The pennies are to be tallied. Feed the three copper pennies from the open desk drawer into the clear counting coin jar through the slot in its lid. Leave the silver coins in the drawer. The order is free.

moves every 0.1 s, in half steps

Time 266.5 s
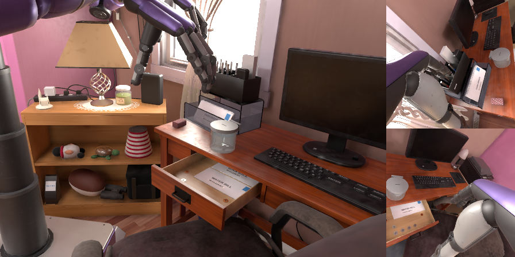C523 R486546445500600500599500489168t526482716i537682718m507683719r478684713l451681680e406505339 L485531590500600500401500511168t526518716i537318718m507317719r478316713l451319680e367499676

R497498500 L496498501
Rt512507502i500506498m500502500
Rt564546501i503526488m500516498r499507498l499501499
Rt600598476i506549471m500540492r498521493l495508495
Rt583639440i509557458m501559479r494551475l489518487
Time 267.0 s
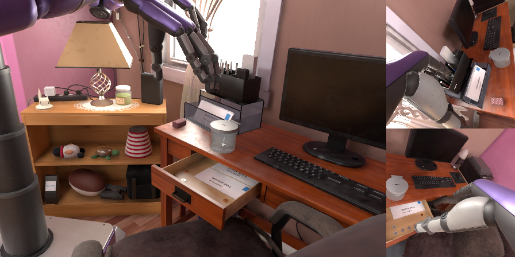C523 R486546445500600500599500489149t597530715i540707707m507704717r477694710l450680681e406505339 L485531590500600500401500511168t526518716i537318718m507317719r478316713l451319680e368499676

Rt512644419i507540468m501561465r493550471l483532473
Rt466600439i504519481m501532478r494539470l485528474
Rt468545473i501508491m500517484r497516486l490516484
Rt486511494i501504495m500502497
Rt495492512i502492507m500460526r501478518l499499500
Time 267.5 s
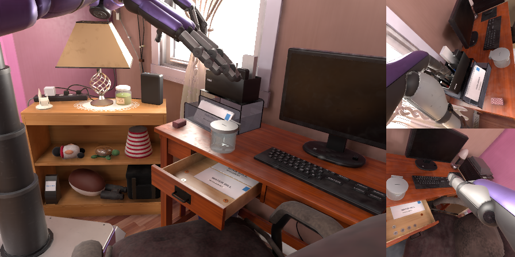C523 R486546445500600500599500489048t603678633i546743679m508761685r469749676l431711654e406505339 L485531590500600500401500511168t526518716i537318718m507317719r478316713l451319680e368499676

Rt487479524i504470523m500359529r506400538l505454527
Rt473469528i505467524m501318459r511332490l521380514
Rt461471519i503467518m502370397r511355413l529364453
Rt470480509i501483507m501457410r504432400l518416414
Rt485496497r502489446l512479439
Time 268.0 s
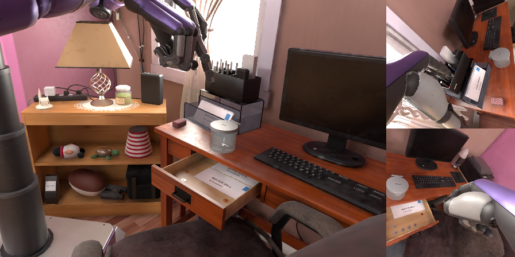C523 R486546445500600500599500489000t558640665i551694712m509570617r482566614l460563607e406505339 L485531590500600500401500511168t526518716i537318718m507317719r478316713l451319680e368499676

Rt498496502i500498500m500501491r501500487l504501482
Rt501496501i500499500r500500491l501502493
R497504500500498500500r500502495l500502495
R499512498500496500500t499498500r500501496l500500497
R503532495498490501500r500500498l500500499
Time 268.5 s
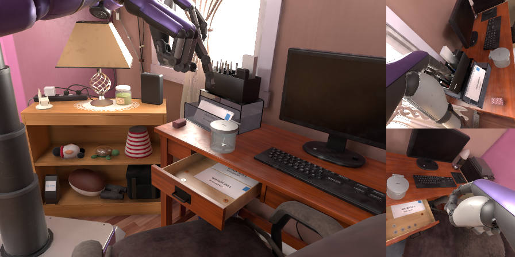C523 R487548444500600500600500492000t558636665i551692712m509570612r483566604l462565596e405505338 L485531590500600500401500511168t526518716i537318718m507317719r478316713l451319680e368499676

R508554491500482503500
R510574487500476503500
R512588483500472503500e471502465
R512594483503468503500e472500466
R515596480503468503500e473502470
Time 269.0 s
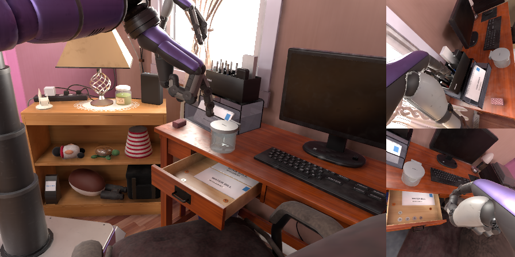C523 R490571441493600495598508519000t557636665i551692712m509570612r483566603l461566596e399505331 L485531590500600500401500511168t526518716i537318718m507317719r478316713l451319680e367499676

R515596480503470500500e478504479
R515598480503470500500e483506486
R513596481503470500500e489506493
R513596481504470499500e496506501
R516594482504470499500
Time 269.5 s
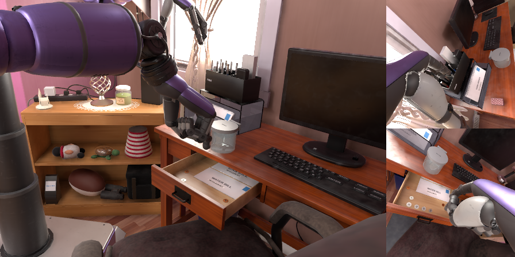C523 R494599435489599491586514549000t557636665i551692712m509570612r483566603l461566596e397504328 L486531590500600500401500511168t526518716i537318718m507317719r478316713l451319680e367499676

R515596480502470499500
R514594483502472499500
R511592485503474497500
R510584487503476497500
R505578491503480497500
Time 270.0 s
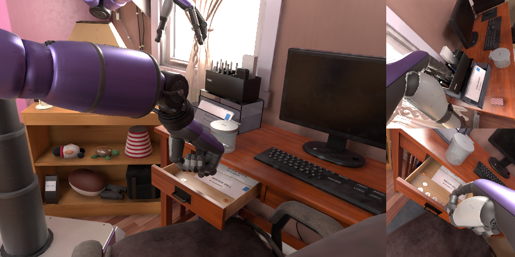C523 R498625431487598487568518571000t557636665i551692712m509570612r483566603l461566596e401506335 L486531590500600500401500511168t526518716i537318718m507317719r478316713l451319680e367499676

R503566495502484496500e519514544
R499554498500488497500e516514541
R500536500499494496500e512516537
R496522501500496497500
R496510501
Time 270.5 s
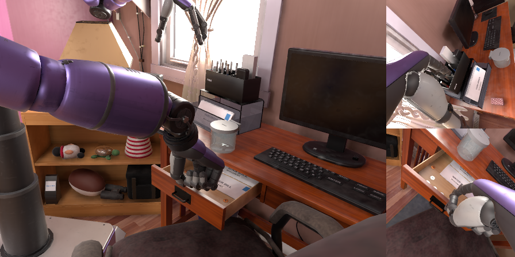C523 R498637431488598486561518577000t557636665i551692712m509570612r483566603l461566596e404509341 L486531590500600500401500511168t526518716i537318718m507317719r478316713l451319680e368499676

hold
hold
hold
hold
hold
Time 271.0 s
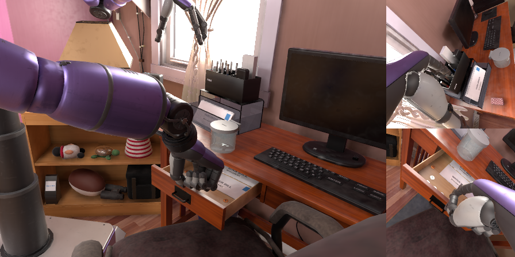C523 R498637431489598486561518577000t557636665i551692712m509570612r483566603l461566596e403509341 L485531590500600500401500511168t526518716i537318718m507317719r478316713l451319680e368499676

R496496501
hold
hold
hold
R493498498
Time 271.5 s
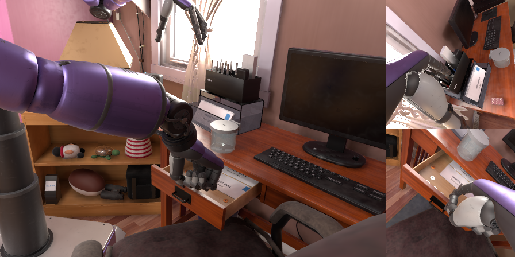C523 R498637431489598486561518577000t557636665i551692712m509570612r483566603l461566596e403509340 L486531590500600500401500511168t526518716i537318718m507317719r478316713l451319680e368499676

R491496495
R484498487
R480498483
R475498476
R471498472500500500500
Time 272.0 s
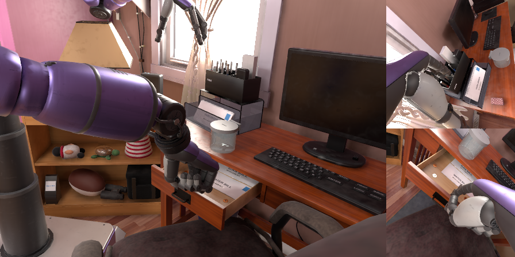C523 R494636426490599486562517577000t557636665i551694712m509570612r483566603l461566596e400509336 L486531590500600500401500511168t526518716i537318718m507317719r478316713l451319680e368499676

R466500468
R462502464
R463500465i500498501
R465500467i500497501
R471502472
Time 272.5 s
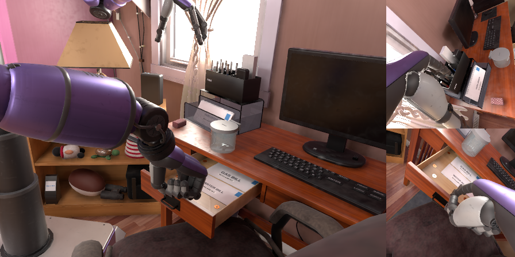C523 R485636417491599487562516577000t557636665i551693712m509570612r483566603l461566596e392508326 L485531590500600500401499511168t526518716i537318718m507317719r478316713l451319680e368499676

R477502478
R483500486i499499500
R488500492
Ri499493503
R493500495i500491503
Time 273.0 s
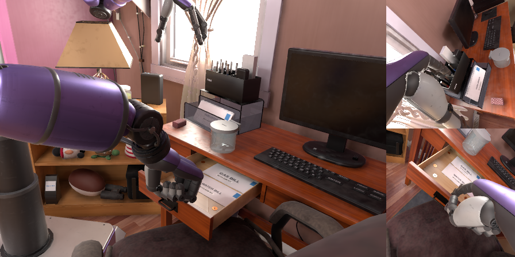C523 R483636415490599487562516577000t557636665i550698710m509570612r483566603l461566596e389507323 L485531590500600500401500511168t526518716i537318718m507317719r478316713l451319680e368499676

Ri500490504
Ri500489504
Ri502507496
Ri503505496
Ri503505496
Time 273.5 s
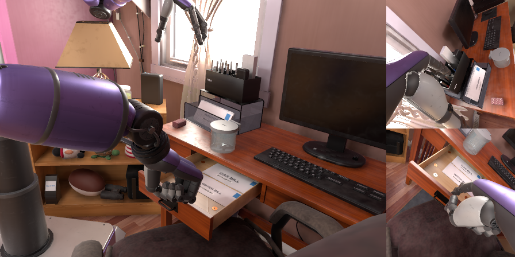C523 R482637415489599487562517577000t557636665i552703706m509570612r483566603l461566596e389507323 L485531590500600500401500511168t526518716i537318718m507317719r478316713l451319680e368499676

Ri502505496
Ri502505496
Ri499510494
Ri495514492
Ri493514492
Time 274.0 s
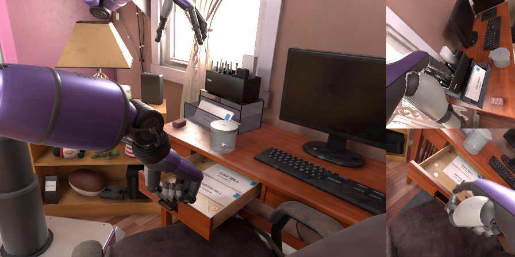C523 R483637414489598486561517577000t557636665i550718697m509570612r483566603l461566596e389507323 L485531590500600500401500511168t526518716i537318718m507317719r478316713l451319680e368499676

Ri494514491
Ri497513491
Ri499513490
Ri500512490
Ri501512489
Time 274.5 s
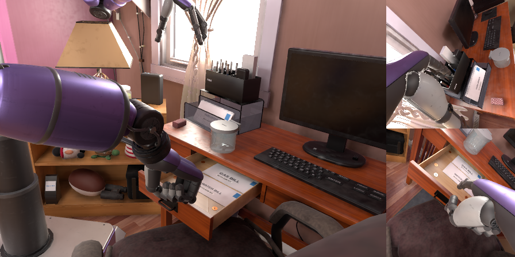C523 R483637415489598486561517577000t557636665i546739681m509570612r483566603l461566596e389507323 L485531590500600500401500511168t526518716i537318718m507317719r478316713l451319680e368499676

Ri501511489
R497496500499496498500i501509491
R497492503497492500500i500506494
R499488511494488499500
R502488522493482498500e543492537
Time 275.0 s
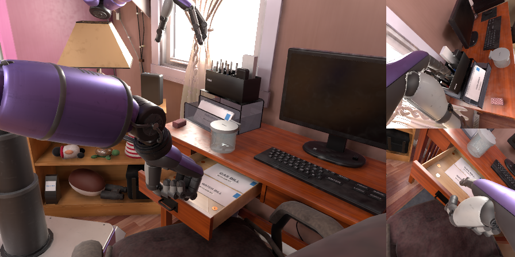C523 R483635416491598483556519581000t557636665i547751670m509570612r483566603l461566596e391506323 L485531590500600500401500511168t526518716i537318718m507317719r478316713l451319680e368499676

R505490535490474498500
R510488544487470497500
R509492552487470497500
R515494555489470496500
R513494557489470496500
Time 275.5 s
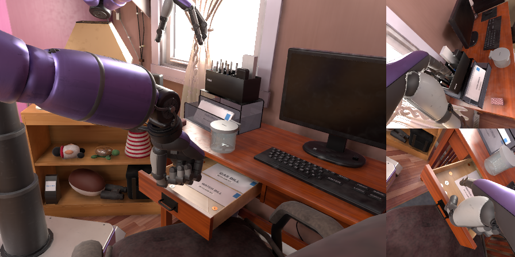C523 R487634428501596471531527591000t557636665i547751670m509570612r483566603l461566596e403504335 L485531590500600500401500511168t526518716i537318718m507317719r478316713l451319680e368499676

R513492557489470496500
R511496554489470496500
R515500553491470495500
R517506548491470495500e544498581
R520510543491470495500
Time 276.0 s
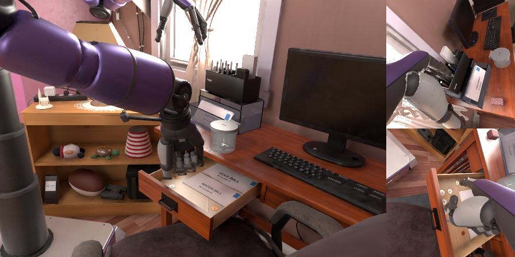C523 R492634440512592463507536593000t557636665i547751670m509570612r483566603l461566596e415503352 L485531590500600500401500511168t526518716i537318718m507317719r478316713l451319680e368499676

R521512537491474495500
R517514530493478495500
R511508519496484495500
R505504512500492497500
R501500504502496499500
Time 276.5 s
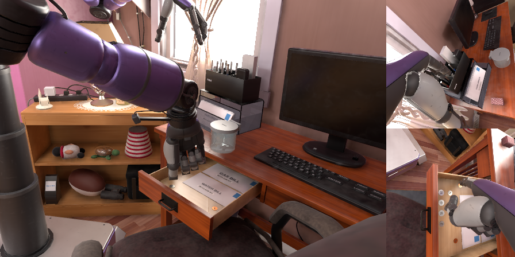C523 R498638447521589460490543590000t557636665i547751670m509570612r483566603l461566596e420503366 L485531590500600500401500511168t526518716i537318718m507317719r478316713l451319680e368499676

hold
R497498500
hold
hold
hold
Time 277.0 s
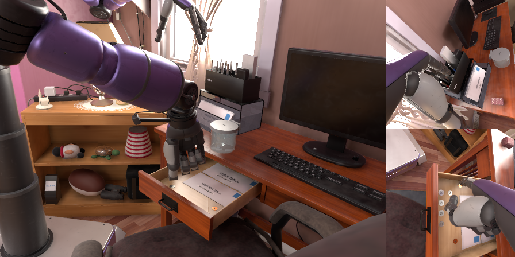C523 R498638447521589460490542590000t557636665i547751670m509570612r483566603l461566596e420503365 L485531590500600500401500511168t526518716i537318718m507317719r478316713l451319680e368499676

R500502503
R502506506
R504510507
R504512505
R500512503500500497500
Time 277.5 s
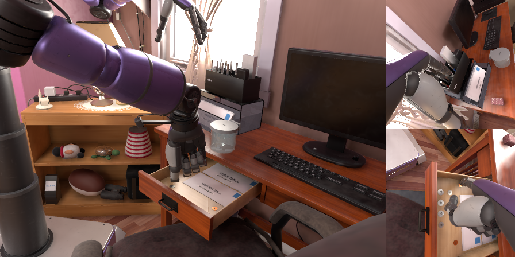C523 R499641449521589460490542590000t557636665i547751670m509570612r483566603l461566596e420504369 L486531590500600500401500511168t526518716i537318718m507317719r478316713l451319680e368499676

R498510501
R497506500
R496506498i501500500
hold
Ri503499500
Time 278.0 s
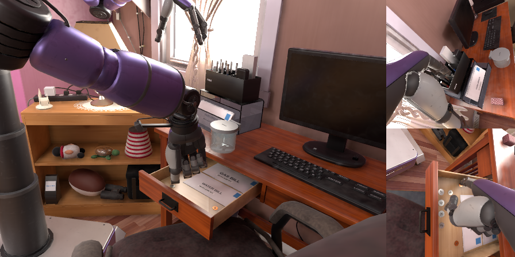C523 R500643449521590462490541591000t557636665i546751669m509570612r483566603l461566596e419505369 L485531590500600500401500511168t526518716i537318718m507317719r478316713l451319680e368499676

hold
Ri503499501
hold
Ri501498503
R496498493i500497504
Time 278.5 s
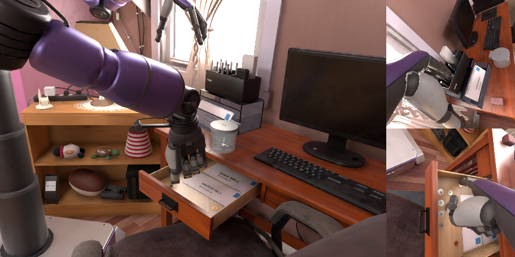C523 R500643449522590462490541591000t557636665i548751669m509570612r483566603l461566596e419506369 L485531590500600500401500511168t526518716i537318718m507317719r478316713l451319680e368499676

R500496484494498499500i499497504
R504494468492498499500i498497504
R509490454489500499500i498498503
R515490449489500499500i498499501
R520488452489500499500i499501498e516488526
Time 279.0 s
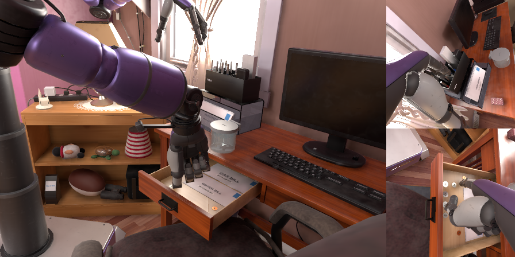C523 R502641439522588458490545589000t557636665i545750671m509570612r483566603l461566596e419504365 L485531590500600500401500511168t526518716i537318718m507317719r478316713l451319680e368499676

R527488457489502499500i501504494e520486533
R532486460487502497500i503504494
R533486462489500499500i503502498
R535484463490500498500i502498503
R532486460490500498500i500496506
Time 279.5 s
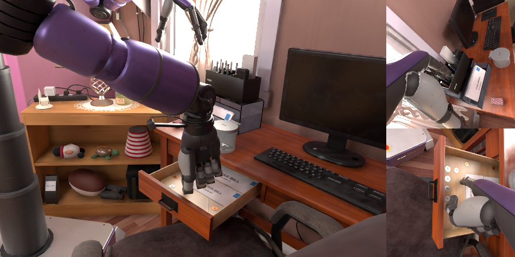C523 R512637427523584450491553584000t557636665i548752668m509570612r483566603l461566596e423499367 L485531590500600500401500511168t526518716i537318718m507317719r478316713l451319680e368499676

R526488463490500498500i499497503
R520488468490500498500i498497503
R512492474i498498502
R506494485i498498502
Ri499500500
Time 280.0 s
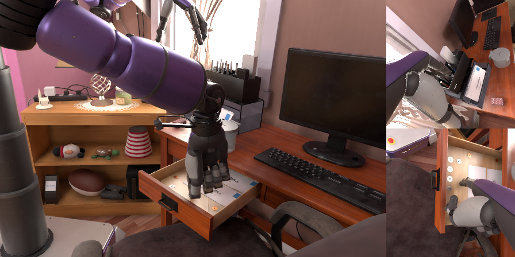C523 R517635420523582447491556582000t557636665i545749671m509570612r483566603l461566596e424497367 L485531590500600500401500511168t526518716i537318718m507317719r478316713l451319680e368499676

Ri500501499
Ri502503498
Ri503502498
R497494500i504502498
R497490500i504504495
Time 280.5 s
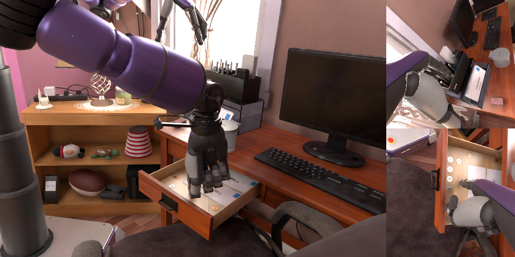C523 R517635420523581447491557582000t557636665i549751670m509570612r483566603l461566596e424497367 L486531590500600500401500511168t526518716i537318718m507317719r478316713l451319680e368499676

R496486501i502504495
R494484508502500499500i499504494
R488490520506498498500i498504495
R478498533512496498500
R468510550517496496500e488522507
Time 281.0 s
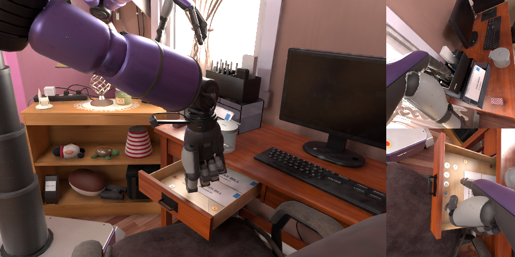C523 R514633427526584453490551585001t557636665i548756664m509570612r483566603l461566596e423497363 L485531590500600500401500511168t526518716i537318718m507317719r478316713l451319680e368499676

R464520563523494494500i500502498e483528504
R461526572526492494500
R458528571527492495500i499499501
R464524563525494495500i499496505
R470518551521494493500i499495506
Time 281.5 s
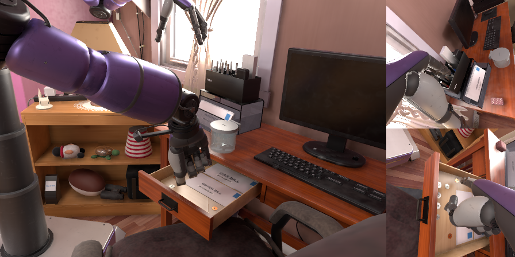C523 R505641446532591474487531594000t557636665i547754666m509570612r483566603l461566596e416505359 L485531590500600500401500511168t526518716i537318718m507317719r478316713l451319680e368499676

R478512533515496496500i500496505
R487506519509498498500
R492502509506498501500i500499501
hold
hold
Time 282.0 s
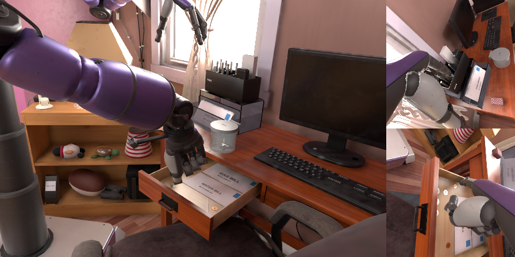C523 R503642451534592480486526596000t557636665i547751669m509570612r483566603l461566596e413509358 L485531590500600500401500511168t526518716i537318718m507317719r478316713l451319680e368499676

hold
R499506498
R500516497
R500522497
R500522497
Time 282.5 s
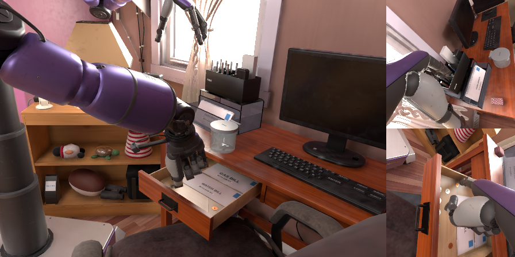C523 R504647450533592480486526596000t557636665i547751669m509570612r483566603l461566596e412510360 L486531590500600500401500511168t526518716i537318718m507317719r478316713l451319680e368499676

R497516500
R496508501
hold
Ri500499501
Ri500499502
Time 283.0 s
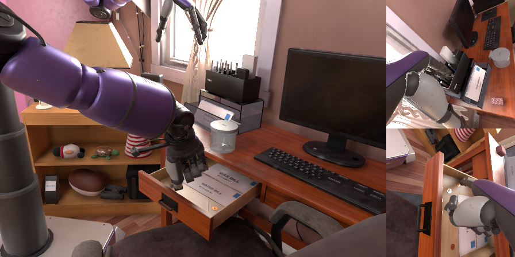C523 R504649450534592481486525596000t557636665i547751669m509570612r483566603l461566596e412512361 L485531590500600500401500511168t526518716i537318718m507317719r478316713l451319680e368499676

Ri501498502
hold
hold
hold
Ri500501500
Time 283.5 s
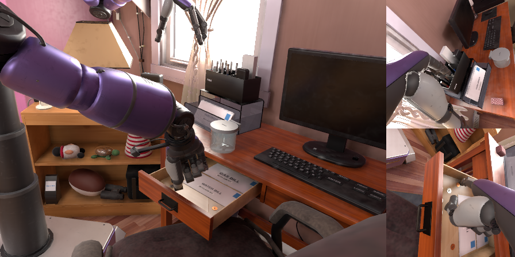C523 R504649450534592481486525596000t557636665i547750670m509570612r483566603l461566596e412512361 L485531590500600500401500511168t526518716i537318718m507317719r478316713l451319680e368499676

R497494500i500501499
R497488497i500501499
R495486494
R491490486
R490498482i500499500
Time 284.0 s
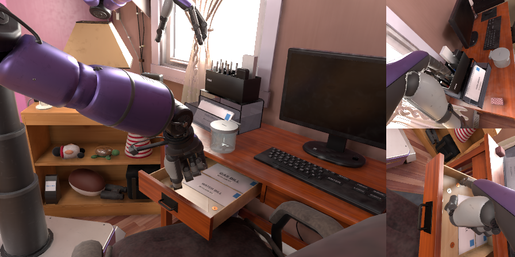C523 R503647448534592480486526596000t557636665i547752669m509570612r483566603l461566596e411511359 L485531590500600500401500511168t526518716i537318718m507317719r478316713l451319680e368499676

R492502484i500499501
R494502492
R496504498e509504529
R497504500
hold
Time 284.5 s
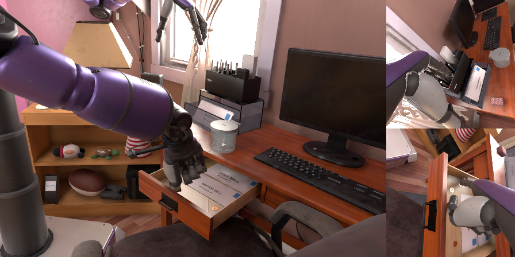C523 R502648447534592481486525596000t557636665i547751669m509570612r483566603l461566596e411511357 L485531590500600500401500511168t526518716i537318718m507317719r478316713l451319680e368499676

hold
hold
hold
R501498494499498498500i500499501
R504496486497496497500
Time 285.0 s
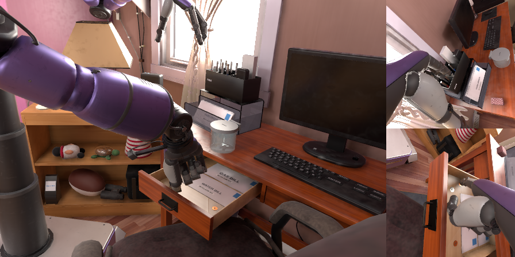C523 R503648446534592481485525596000t557636665i547751669m509570612r483566603l461566596e411511357 L485531590500600500401500511168t526518716i537318718m507317719r478316713l451319680e368499676

R514494476496492495500
R524494470496488495500i500498502
R532494466495486497500i501498502
R536492468496486498500i501499501
R539492468496486495500i501500500
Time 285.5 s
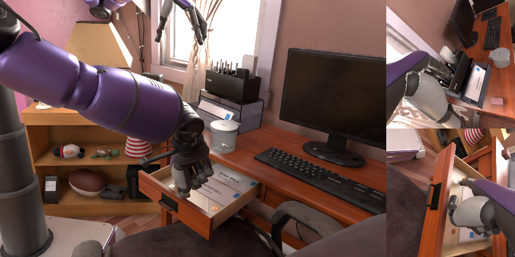C523 R512647438539590484474528592000t557636665i547750670m509570612r483566603l461566596e412509357 L486531590500600500401500511168t526518716i537318718m507317719r478316713l451319680e368499676

R541492471496486495500i501501499
R538492474496490495500i500501500
R537492472496492495500i499501500
R533494468i499500500
R530494467i500502498
